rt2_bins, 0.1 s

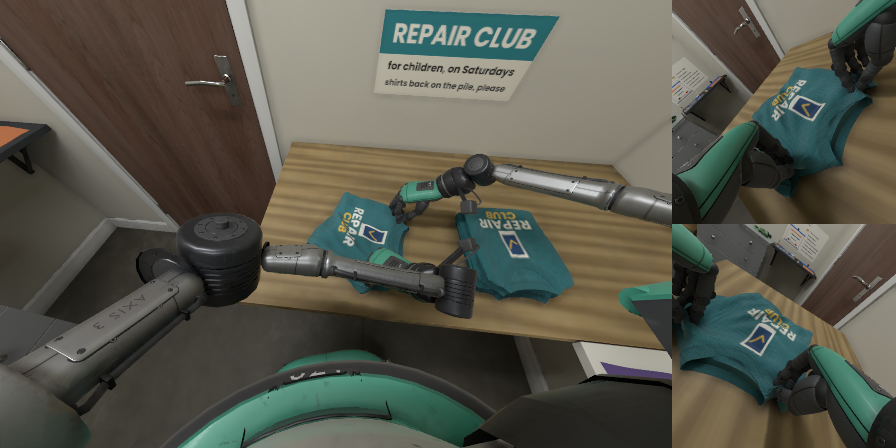R 465 -262 31, -3 11 -99, 45 89 8, 0, tips 14 43 123, 23 54 126, 5 58 124, -13 51 122, -28 52 109. L 311 -159 29, 11 -2 -99, -79 -61 -8, 0, tips 15 -39 125, 20 -54 126, 3 -54 126, -13 -47 121, -28 -49 109. Base. Head -9 49. Camera 110 -12 534, 58 -10 -81, -15 -99 1

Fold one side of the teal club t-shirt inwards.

0 128 128 129 128 128 128 255 127 118 133 129 137 131 127 134 130 128 135 129 127 134 130 128 128 128 128 128 128 255 128 128 128 128 128 128 128 128 128 128 128 128 128 128 128 128 128 128 128 128
